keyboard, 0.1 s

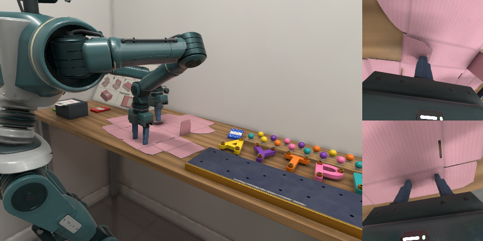R -143 393 916, 0 100 0, 70 0 -71, 60. L -90 376 1149, 10 99 -12, 70 -16 -69, 0. Base. Camera 408, 2 31 95, 100 -7 0

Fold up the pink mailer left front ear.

L> a12 r13 s8
